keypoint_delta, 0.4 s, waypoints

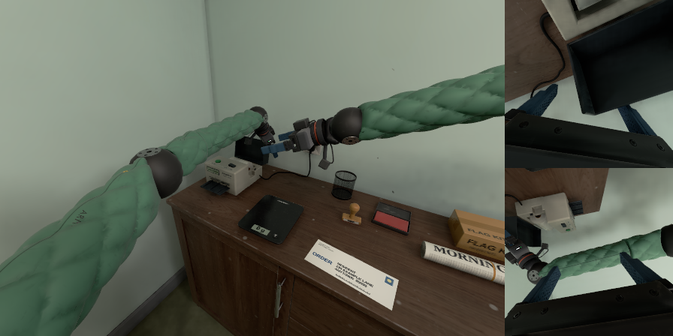R 66 229 591, -80 38 46, -49 0 -87, 110. L 84 392 959, 31 83 47, -41 -33 85, 110. Camera 528, 0 47 88, 100 0 0

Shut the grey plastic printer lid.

R499499498501499501501500501 L475472464490519488486507482
